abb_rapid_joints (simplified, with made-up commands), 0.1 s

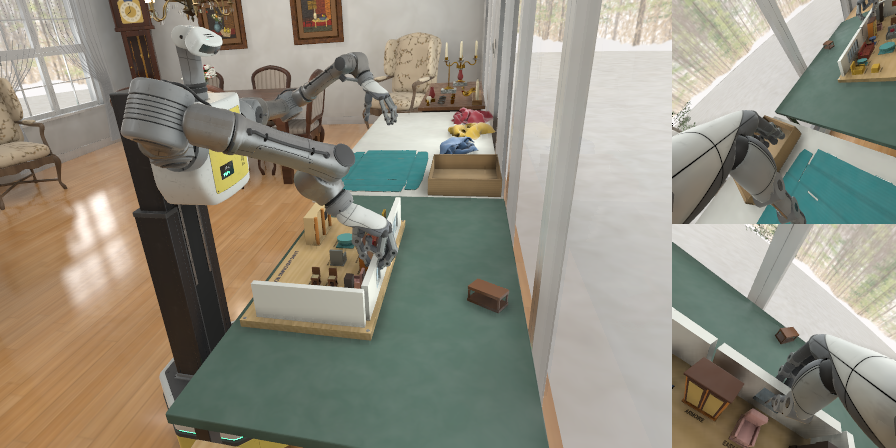R joints 101 79 -113 110 -116 41 -112, 610 -307 97, 3 0 -100, 100 0 3, 13, tips 16 35 134, 25 64 135, 7 64 135, -11 47 60. L joints -6 81 34 115 99 -83 -8, 473 540 236, 0 0 -100, -87 50 0, 104, tips 9 10 133, 25 -112 135, 7 -113 135, -11 -113 131. Torso joints 638. Base. Camera 786 -1186 596, -26 88 -41, 97 25 -8
T_ROB_R: MoveAbsJ [101.4,78.5,-112.6,109.7,-116.3,40.9,-111.5], v10, fine, tool0;
T_ROB_R: g_MoveTo 13.3;
T_ROB_R: Set_thumb [16.0,34.5,133.6];
T_ROB_R: Set_index [24.9,64.0,135.4];
T_ROB_R: Set_middle [7.4,64.0,134.9];
T_ROB_R: Set_ring [-10.8,46.8,60.3];
T_ROB_L: MoveAbsJ [-5.5,81.0,33.8,114.8,98.9,-82.7,-7.8], v10, fine, tool0;
T_ROB_L: g_MoveTo 103.7;
T_ROB_L: Set_thumb [8.8,10.0,133.1];
T_ROB_L: Set_index [24.9,-112.4,134.9];
T_ROB_L: Set_middle [6.5,-112.6,135.3];
T_ROB_L: Set_ring [-11.3,-113.2,131.3];
Set_torso [638.3];
Set_base [0.0,0.0,0.0];

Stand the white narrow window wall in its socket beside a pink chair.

T_ROB_R: MoveAbsJ [101.4,78.5,-112.6,109.6,-116.2,40.9,-111.7], v10, fine, tool0;
T_ROB_R: g_MoveTo 25.9;
T_ROB_R: Set_thumb [15.0,28.0,133.6];
T_ROB_R: Set_index [24.9,73.1,135.4];
T_ROB_R: Set_middle [7.4,72.6,134.9];
T_ROB_R: Set_ring [-10.8,45.2,63.9];
T_ROB_L: Set_thumb [8.8,9.9,133.1];
Set_base [-0.1,0.0,0.0];
